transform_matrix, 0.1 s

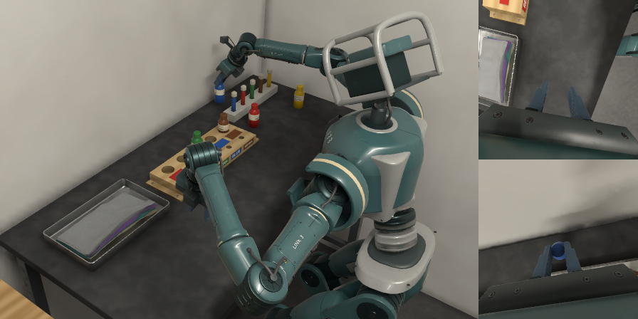R 714 -318 114, 53 -2 -85, -4 -100 1, 23. L 307 361 171, 17 -20 -96, -98 1 -18, 38. Base. Camera -274 1147 1031, 42 -69 -58, -84 -54 4
right matrix: 0.845 -0.036 0.534 0.714 -0.027 -0.999 -0.025 -0.318 0.534 0.006 -0.845 0.114; gripper: 0.023
left matrix: -0.041 -0.984 0.175 0.307 -0.980 0.005 -0.201 0.361 0.197 -0.179 -0.964 0.171; gripper: 0.038
base: 0.000 0.000 0.000

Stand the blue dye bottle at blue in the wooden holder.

right matrix: 0.845 -0.036 0.533 0.712 -0.027 -0.999 -0.023 -0.310 0.534 0.005 -0.846 0.125; gripper: 0.020
left matrix: -0.041 -0.984 0.175 0.307 -0.980 0.005 -0.201 0.361 0.197 -0.180 -0.964 0.171
